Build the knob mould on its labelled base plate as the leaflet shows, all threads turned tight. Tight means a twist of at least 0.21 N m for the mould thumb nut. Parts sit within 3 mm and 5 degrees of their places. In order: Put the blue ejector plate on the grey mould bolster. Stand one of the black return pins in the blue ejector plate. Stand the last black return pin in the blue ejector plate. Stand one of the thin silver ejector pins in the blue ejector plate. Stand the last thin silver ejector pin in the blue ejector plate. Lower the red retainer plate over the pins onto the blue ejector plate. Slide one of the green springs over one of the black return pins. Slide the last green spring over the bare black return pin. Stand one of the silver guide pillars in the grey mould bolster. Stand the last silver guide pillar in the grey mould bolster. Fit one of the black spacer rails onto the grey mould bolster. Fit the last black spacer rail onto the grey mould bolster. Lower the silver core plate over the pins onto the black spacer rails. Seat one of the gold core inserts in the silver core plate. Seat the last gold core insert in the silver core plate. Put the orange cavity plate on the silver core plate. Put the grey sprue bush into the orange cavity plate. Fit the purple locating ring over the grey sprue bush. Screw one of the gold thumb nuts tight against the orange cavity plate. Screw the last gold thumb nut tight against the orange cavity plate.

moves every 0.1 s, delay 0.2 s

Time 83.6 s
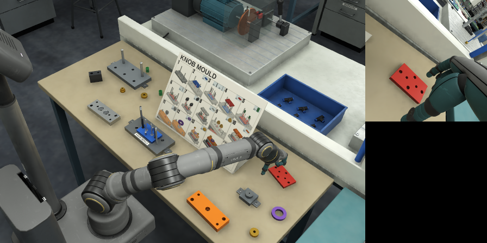C546 R580771455499600500589501545053t513494605i513583605m505537563e489714405

R515523508
R507514503
R502506501
R500502500
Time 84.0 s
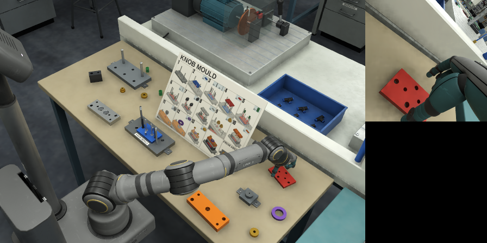C546 R587780459500600500589500545053t513494605i513583605m505537563e495725410

hold
hold
hold
hold
hold
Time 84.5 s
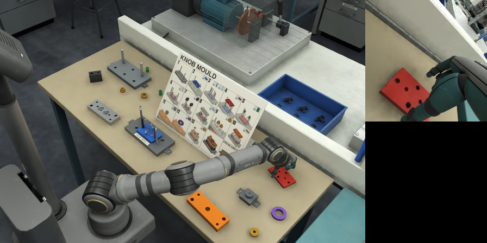C546 R587781459500600500589500545053t513494605i513584605m505537563e495725410

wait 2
Ri500501500
Rt500499500i501502500m500500510
Rt500497499i503504500m499511529
Rt500496499i505504499m499537540
Rt500496499m499549533
Rm500538516
Ri501503499m500522502
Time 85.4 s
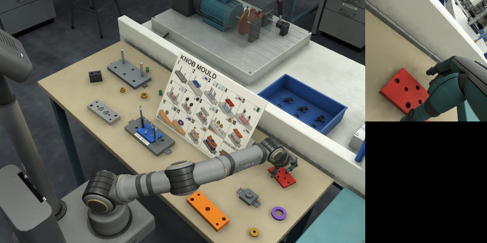C546 R587781459500600500589500545072t513491604i517586605m503565603e495725410

Rm500511499
hold
R499502499t500504501i500496500m500496500
R499505499i500496500m500495500
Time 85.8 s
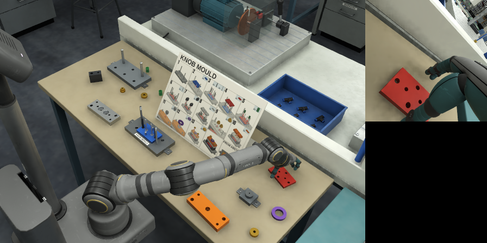C546 R587781459500600500589500545081t513490603i518587605m504587605e495725410

R499509499500499500500t500506501i500497500
R499511500t500507501i500501499m500495500
R500510500t500505500
R500508500i500504499
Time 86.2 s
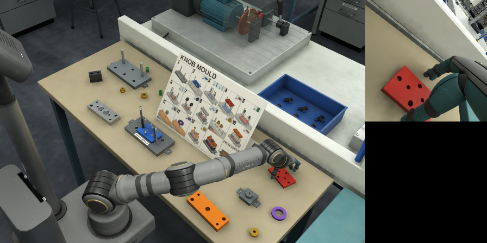C546 R587783458500600500589500546074t513495604i517580607m504584605e496725409

R500506501t500506501i500502499
Rt499500500i500506498
Ri500502499
Rt500498499i501503498
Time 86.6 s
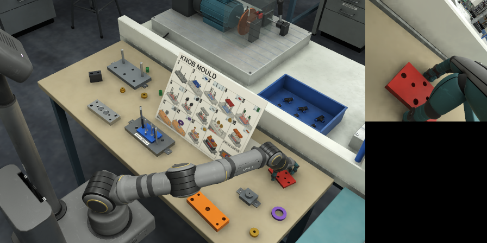C546 R587786459500600500589500546066t513501605i517580607m504580605e496726409

Ri501502499
Ri500503499
Rt500505500i500503498m500495500
Rt500506500i500508498
Rt500506500m500495500
Rt500506500m500495500
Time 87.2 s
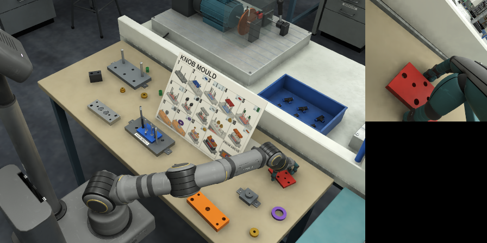C546 R587786459500600500589500546065t513501604i517579607m504578605e496726409

Rt500506500m500495500
Rt500501500m500495500
Rt500503500i500499500m500499499
Rt500514499i500491502m500496499
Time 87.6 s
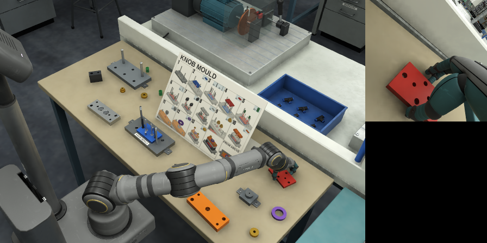C546 R587786459500600500589500546061t513507604i518587605m504573605e496726409

Rt501525497i499485503m500493499
Rt502528495i499483503m500490499
Rt501524495m500486498
Rt501523495i500488501m500481497
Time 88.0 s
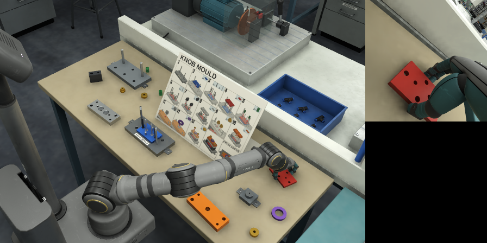C546 R587786459500600500589500546052t514513604i517578607m503576605e496726409

hold
Rt500524494m501482497
hold
hold
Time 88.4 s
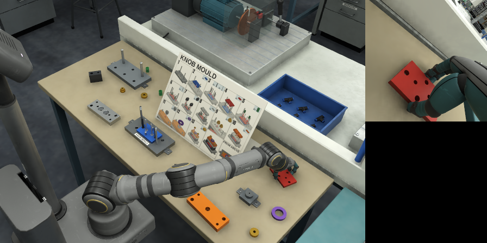C546 R587786459500600500589500546050t514512605i517576608m503574605e496726409

Rt499513498i500495500m500491499
Rt500500501i499500500m499500500
Rt500499500i500501500m500501500
Rt500499500i500502500m500502500
Rt500499500i500502500m500502500
Rt500498500m500503500
Rt500490500i500505499m500505500
Rt499489500i501509498
Ri501511497m501503500
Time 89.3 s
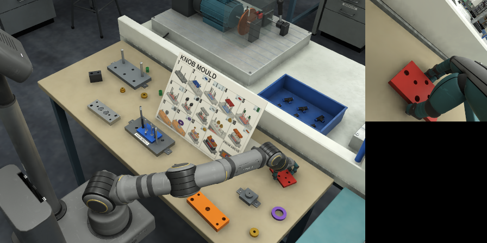C546 R587786459500600500589500546057t514509605i517579607m503577605e496726409

Ri501507498m501502500
Rt499499500
hold
Ri500499500
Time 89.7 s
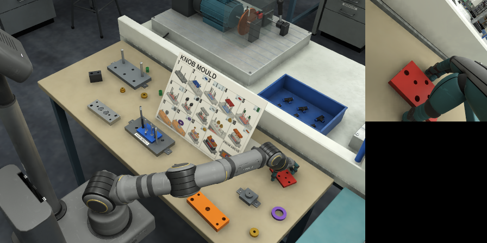C546 R587786459500600500589500546074t513498605i518588605m503581605e496726409

Ri500498501
Ri500497501
Ri500497501
Ri500496500
Ri500496500
Ri500496500
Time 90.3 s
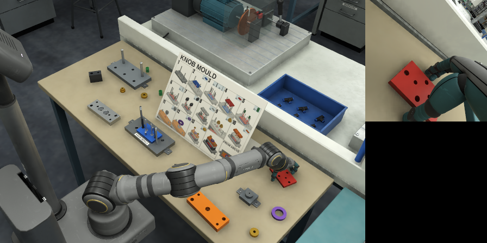C546 R587786459500600500589500546073t513498605i518586605m504582605e496726409

Ri500497500m500500499
hold
Rm500499500
Rm500498501
hold
R500497500m500498500
R500492500
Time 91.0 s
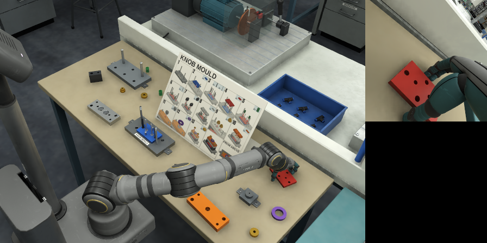C546 R587786459500600500589500546069t512498605i518580605m504581605e496726409

R500487500
R500485500
R500487500
hold
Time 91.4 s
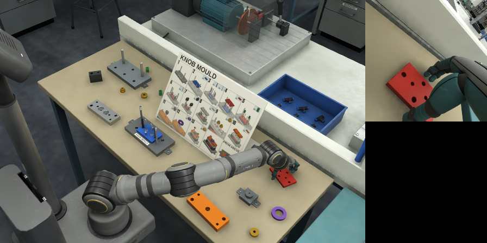C546 R587782458500600500589500546069t512498605i518580605m504579605e496725409

hold
hold
R502504501500503500500
R504507502500506500500
R504510503
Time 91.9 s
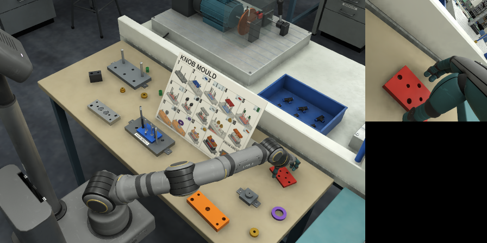C546 R587781458500600500589500546069t512498605i518580605m504579605e495725409

R502511501500503500500
R500510500
R500508500
R500504500
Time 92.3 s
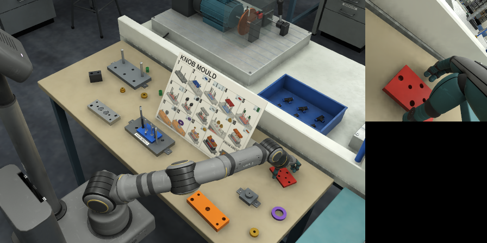C546 R588784459500600500591500541069t512498605i518580605m504579605e496726411

hold
hold
hold
Rt500503499i500495500m500495500
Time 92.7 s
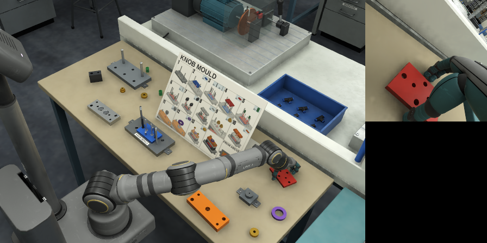C546 R588786459500600500591500541069t512498605i518580605m504579605e496726411

hold
Rm500495500
Rt500504500i500495500m500495500
Rt500506500i500495500m500495500
Rt500506500i500495500m500495500
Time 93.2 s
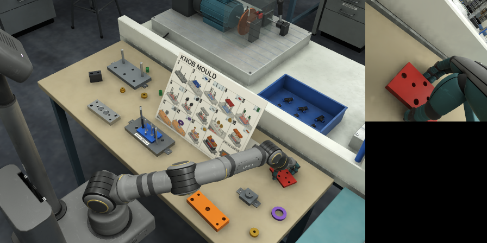C546 R588786459500600500591500541061t513501604i518575605m504575605e496726411

Rt500505500i500495500m500495500
Rt500504500i500498500m500499500
Rt501515499i500491499m500496499
Rt501526497i500485499m500492499
Rt502529495i500483497m500491498
Rt502530495i499481497m500489498
hold
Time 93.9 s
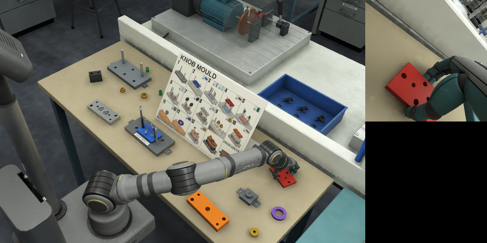C546 R588786459500600500591500541051t513507604i518570605m504571605e496726411

hold
R495488497500499500500
R488475493500498500500
R475464485500495500500
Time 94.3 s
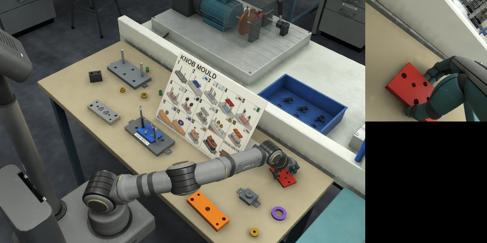C546 R588786459500600500591500541050t513507605i517570605m504570605e496726411

R463461479500493500500
R454462473500491500500
R449465471500490501500
R448468470500489501500
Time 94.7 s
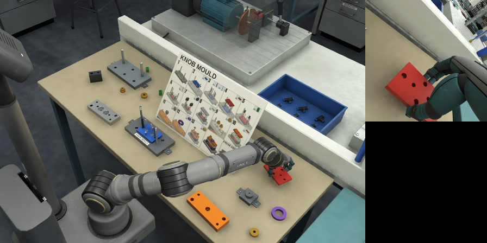C546 R576772452501600500588499548050t513507605i517570605m503570605e487712399

R448471471500489501500
R454478474500491501500
R463485479500493501500
R478492487500495501500
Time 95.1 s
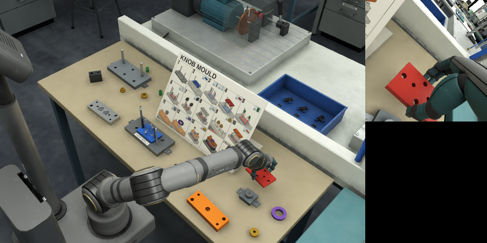C546 R558762441501600500581499559050t513507605i517570605m503570605e471702386

hold
hold
hold
hold
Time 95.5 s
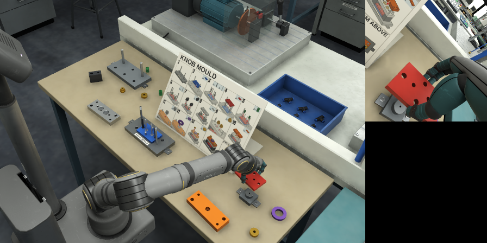C546 R552760438500600500578500562050t513507605i517570605m503570605e466701382

B500505500
B500513500
B500523500
B500532500
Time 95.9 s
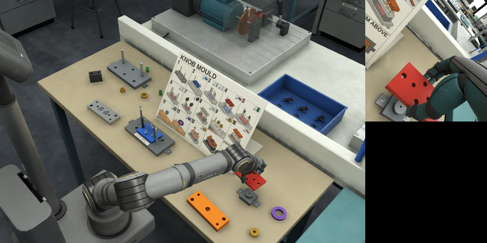C546 R551760439500600500578500562050t513507605i517570605m503570605e464701384

B501541500
B501549500
B501556500
Rt501529494 B500562500
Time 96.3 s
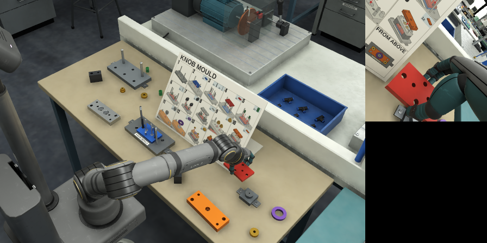C546 R540760451500600500578500562050t513507605i517570605m503570605e453701395

B500567500
B500571501
B501572501
R500499501 B501573500
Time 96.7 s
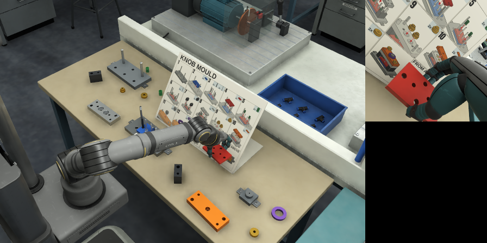C546 R524760468500600500578500562050t512507604i517570605m503570605e440701410

B501572500
B501570500
B501566500
B500561500
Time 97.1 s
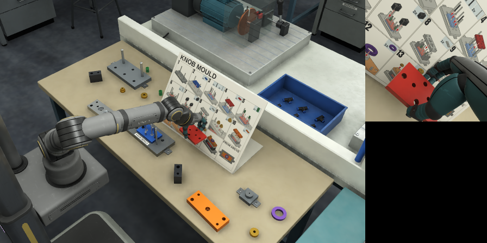C546 R503760490500600500578500562050t512507604i517570605m503570605e419701432

B500555500
B500548500
B501540500
B501531500
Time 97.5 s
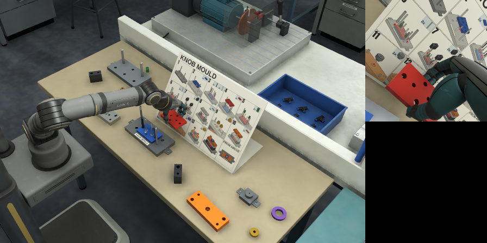C546 R484760510500600500578500562050t512507604i517570605m503570605e398701454

B500522500
B500512500
hold
hold
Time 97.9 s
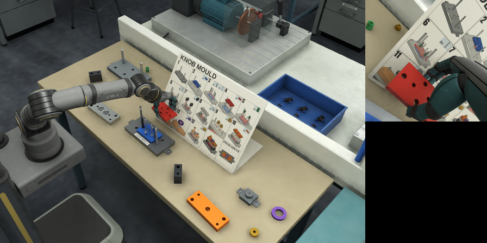C546 R477760517500600500578500562050t512507604i517570605m503570605e392701460

hold
hold
hold
R493497496500499500500
R484495490500497500500
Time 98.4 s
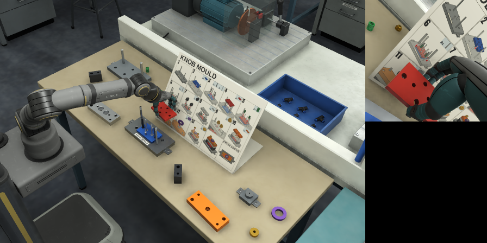C546 R477760517500600500578500562050t512507604i517570605m503570605e391701461

R473495482500495500500
R467498478500493500500
R468502479500494500500
R474506483500495500500
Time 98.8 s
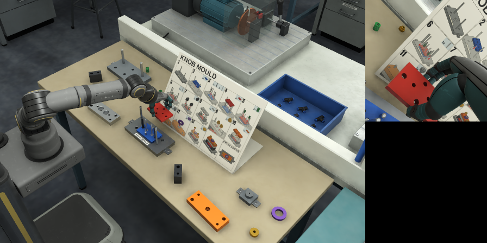C546 R473759514500600500576500564050t512507604i517570605m503570605e386701458

R485507491
R494508496
R499505500
hold
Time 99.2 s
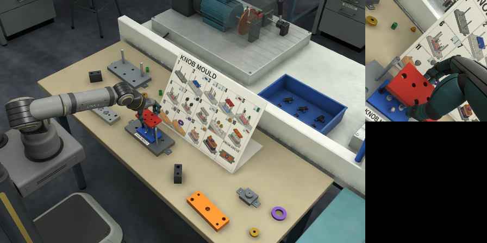C546 R463760507501600500572499569050t512507604i517570605m503570605e377702451

hold
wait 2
R501501501500499500500
R501502502
R501504501
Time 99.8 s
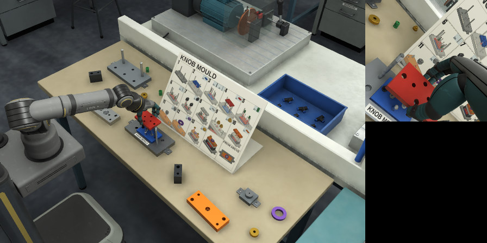C546 R462762507501600500572500570050t512507604i517570605m503570605e377702451

R501505501
R500506501
R500507501
R500507500
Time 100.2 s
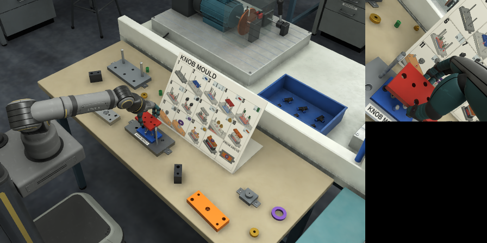C546 R463764507501600500571499570050t512507604i517570605m503570605e378702451

R501506500
R500506500
R500506501
R500507501
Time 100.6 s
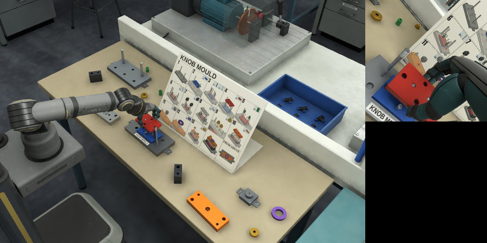C546 R463766507501600500571499570050t512507604i517570605m503570605e378703451

R501506501
R501506500
R500506500
R500506500
